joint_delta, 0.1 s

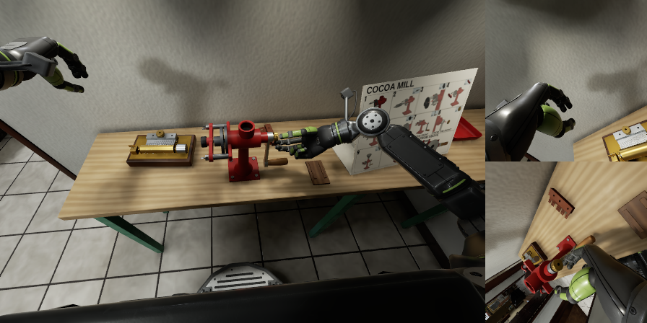R joints 31 57 -34 104 107 -61 101, 456 -152 174, -2 100 1, 33 1 -94, 45, tips 15 17 125, 23 77 126, 7 77 125, -10 40 66, -21 39 59. L joints 45 60 -15 120 46 -77 34, 531 332 343, 47 0 -89, -89 -1 -47, 20, tips 15 -29 124, 24 -64 125, 6 -64 125, -10 -40 66, -21 -39 60. Torso joints 426. Base. Head -5 54. Camera 94 -6 585, 59 -5 -81, -9 -100 0

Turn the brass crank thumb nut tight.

R481470513470472553403501t500500500i501500500m500499500r500500500l500500500 L500500500499500500500501t500500500m500500500r500500500l499500500 B500500500 E500500
